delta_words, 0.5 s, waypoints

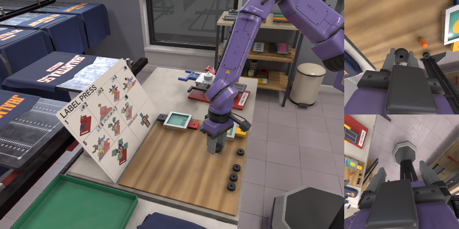R 616 303 1061, 0 100 0, 94 0 35, 94. L 126 597 625, -1 100 0, 77 1 64, 36. Base. Camera 693, -2 59 81, 100 4 0

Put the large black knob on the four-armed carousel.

R away 1 tipaway 0 L right 11 up 52 away 172 ccw 35 tipright 1 close 10 B500500500
